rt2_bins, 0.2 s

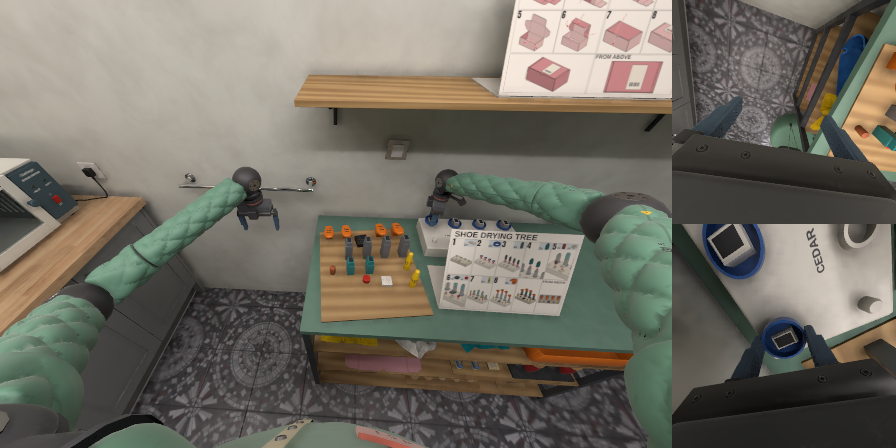R 949 -384 908, -1 0 -100, -98 22 1, 55. L 760 330 1006, 0 0 -100, 6 -100 0, 110. Base. Camera 149 5 1637, 71 4 -70, 6 -100 0

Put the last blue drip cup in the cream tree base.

0 127 128 124 128 128 128 135 128 128 128 128 128 128 0 128 128 128
